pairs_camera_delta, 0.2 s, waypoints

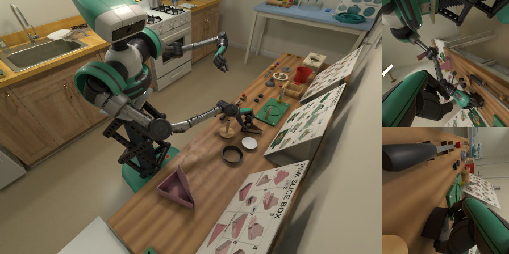R 320 -8 1031, 57 77 28, 55 -61 57, 30, tips 15 15 124, 15 77 125, 6 43 68, -9 40 60, -21 39 54. L 205 -341 1112, 49 85 -17, 84 -42 34, 0, tips 15 -37 125, 16 -57 126, 6 -44 74, -10 -40 66, -21 -39 60. Base. Camera 1658, -2 -69 -72

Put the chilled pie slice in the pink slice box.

R: position x=-1 y=-7 z=-6 grip=-15 thumb thumb_x=+0 thumb_y=+7 thumb_z=-1 index index_x=+1 index_y=-6 index_z=-1 middle middle_x=+0 middle_y=+0 middle_z=-3 ring ring_x=+0 ring_y=+1 ring_z=-2 little little_x=+0 little_y=+0 little_z=-1 | L: thumb thumb_x=+0 thumb_y=+0 thumb_z=+0 index index_x=+0 index_y=-1 index_z=+0 middle middle_x=+0 middle_y=+0 middle_z=+0 ring ring_x=+0 ring_y=+0 ring_z=+0 little little_x=+0 little_y=+0 little_z=+0 | base forward=+0 left=+0 turn_left=+0.0
